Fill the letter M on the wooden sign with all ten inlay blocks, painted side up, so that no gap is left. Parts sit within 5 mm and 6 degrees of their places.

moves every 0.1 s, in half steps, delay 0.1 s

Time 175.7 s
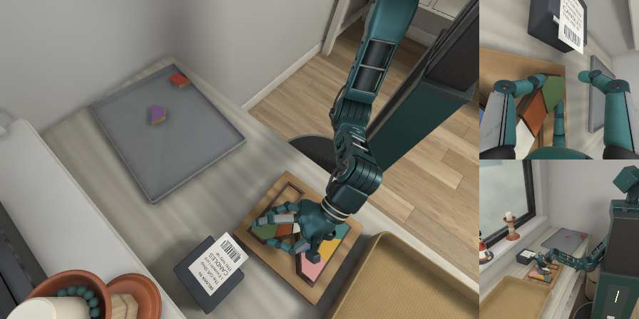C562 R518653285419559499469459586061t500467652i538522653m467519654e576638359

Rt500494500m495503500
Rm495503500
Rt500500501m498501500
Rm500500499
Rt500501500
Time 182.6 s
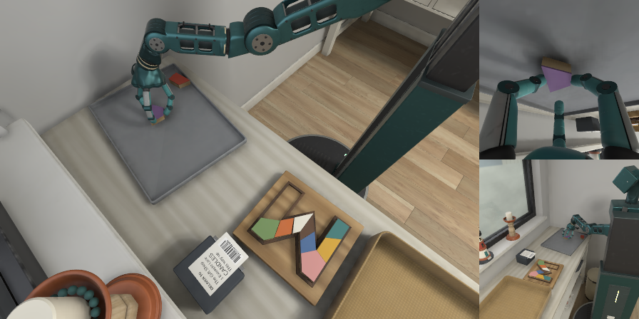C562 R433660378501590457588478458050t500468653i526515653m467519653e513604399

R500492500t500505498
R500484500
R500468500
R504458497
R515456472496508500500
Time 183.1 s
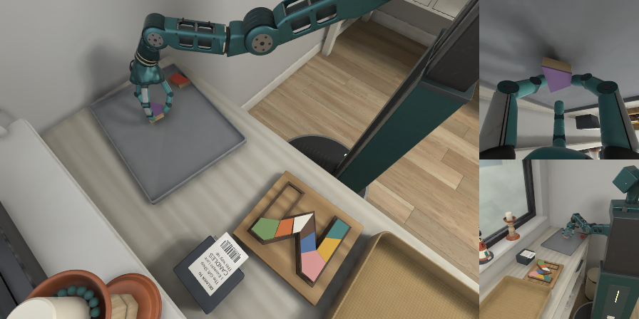C562 R433656378501590457588478457050t500469653i526515653m467519653e513604399

R531464442491518500500
R549472415487528500500
R562480399484534501500
R572486392484538501500
R578490395483538503500
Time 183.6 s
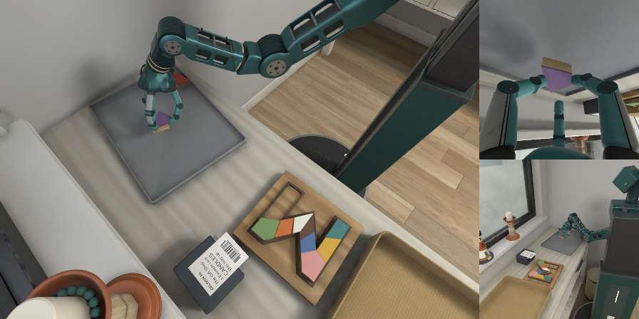C562 R444648359489585449577474441050t500469653i526515653m467519653e522617392

R582492399484538506500
R586494401484540506500
R591496404484540506500
R596498408483540508500
R601498415485540508500
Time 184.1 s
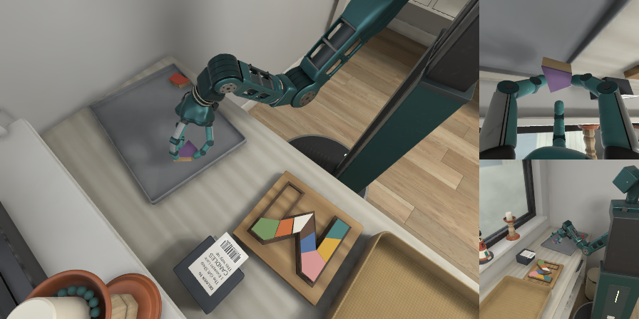C562 R466646332465576445553468421050t500469653i526515653m467519653e542632378

R601498421486540511500
R586498439489532510500
R562500456490524507500
R532500479495512502500
R510500493
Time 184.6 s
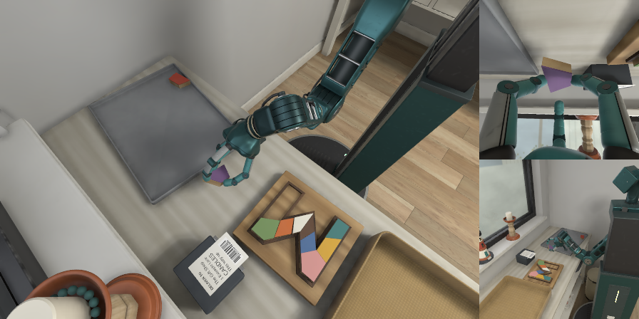C562 R487645316443567452531463413050t500469653i526515653m467519653e560639370

hold
hold
R500498500
R500488500e500488500
R500476500e500476500
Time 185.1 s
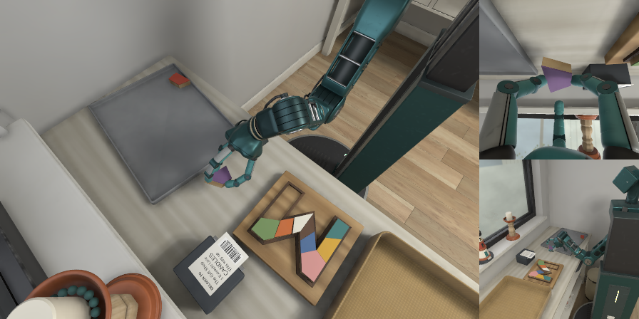C562 R488645316444567451531463413050t500469653i526515653m467519653e561639369

R500464500e500464500
R500456500e499458497
R500446500e497454496
R500448500e497454496
R500454500e498456499
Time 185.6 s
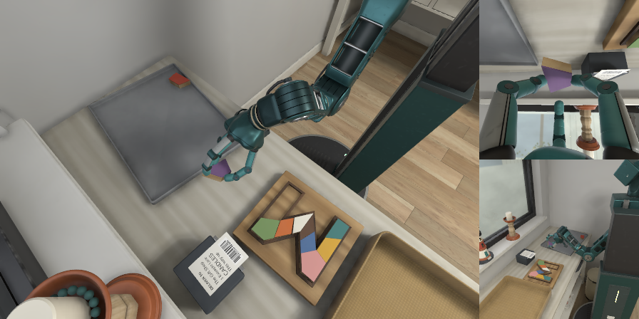C562 R488634316444567451531463413050t500469653i526515653m467519653e560629369

R499460502e500458500
R499458502e500458500
R500460500e502458501
R500460500e502458501
R502460501e502458501
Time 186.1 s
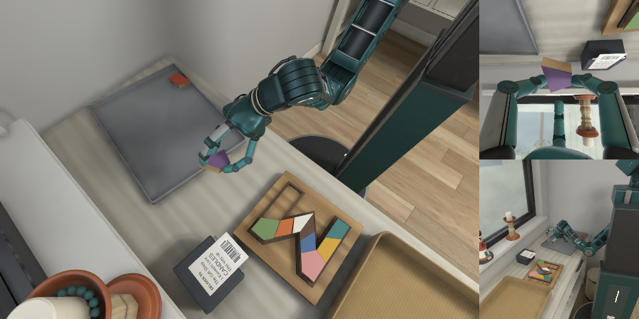C562 R487622316444567451531463413050t500469653i526515653m467519653e560618369

R502456501e500458500
R500458500e501458498
R500460500e500458500
R500458500e500458500
R500458500e500458500
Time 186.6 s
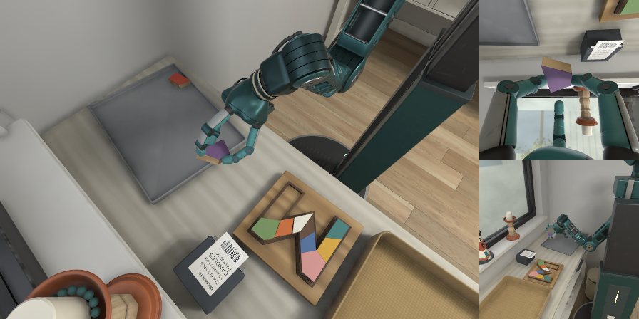C562 R488611316444567451531463413050t500469653i526515653m467519653e560607369

R500458500e500458500
R500460500e502458501
R500466500e503460504
R500476500e505468504
R500488500
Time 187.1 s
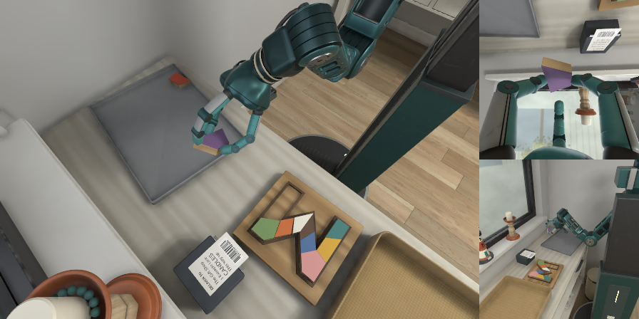C562 R487601316444567451531463413050t500469653i526515653m467519653e560596369

R500496500
hold
hold
hold
R518510491504500497500
R536524479507498494500
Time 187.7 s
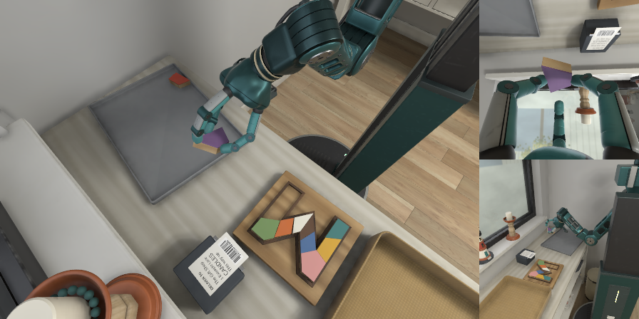C562 R487601316444567451531463413050t500469653i526515653m467519653e561594369

R557540467511498492500
R571550460511496490500
R581558458509496491500
R584560462508494493500
R583562468507494494500
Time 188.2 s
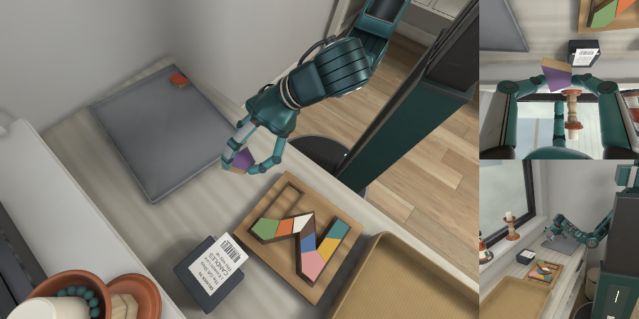C562 R503612308450574456531468411050t500469653i526515653m467519653e568595367

R582564472508494493500
R575572476510496487500
R564580477514496484500
R543592484521496479500
R523596493523498475500
